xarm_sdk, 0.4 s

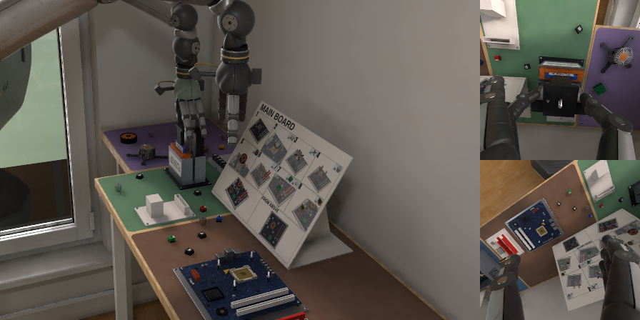R 605 -14 334, 0 0 -100, 0 100 0, 126, tips 0 -75 145, 23 74 147, 0 74 147, -23 74 147. L 478 401 172, 0 -1 -100, -41 91 -1, 64, tips 0 42 145, 23 -90 139, 0 -40 147, -23 -87 141. Base. Camera 577 -1246 818, 4 91 -42, 100 -2 4
right.set_servo_cartesian([604.7, -13.8, 334.1, 179.8, 0.2, 180.0])
right.set_gripper_position(850)
right.move_thumb(0.0, -75.3, 145.1)
right.move_index(23.0, 73.7, 146.7)
right.move_middle(0.0, 73.7, 146.7)
right.move_ring(-23.0, 73.7, 146.7)
left.set_servo_cartesian([477.7, 400.8, 171.7, -179.4, -0.4, -155.5])
left.set_gripper_position(430)
left.move_thumb(0.0, 41.7, 145.0)
left.move_index(23.0, -89.7, 139.4)
left.move_middle(0.0, -39.7, 146.6)
left.move_ring(-23.0, -87.3, 140.7)
base.move(0.0, 0.0, 0.0)

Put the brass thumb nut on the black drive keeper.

right.set_servo_cartesian([604.7, -14.0, 334.2, 179.8, 0.2, 180.0])
right.move_index(23.0, 73.6, 146.8)
right.move_middle(0.0, 73.6, 146.8)
right.move_ring(-23.0, 73.6, 146.8)
left.set_servo_cartesian([477.5, 400.9, 184.4, -179.6, -0.3, -156.0])
left.set_gripper_position(446)
left.move_thumb(0.0, 42.4, 145.0)
left.move_index(23.0, -98.6, 132.0)
left.move_middle(0.0, -41.6, 146.5)
left.move_ring(-23.0, -100.6, 131.2)
base.move(0.1, -0.1, 0.0)
